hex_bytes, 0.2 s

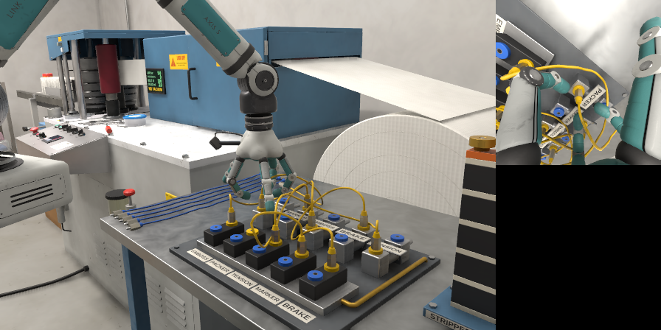R 20 304 881, 1 100 0, 91 0 42, 52, tips 0 -34 135, 112 -36 129, 20 27 135, -20 27 135, -113 -36 130. Base. Camera 1189, -1 26 97, 100 3 0

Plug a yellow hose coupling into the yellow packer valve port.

7FC80278880A80A800AB7800800800800800800800800800800800800800800800800800800
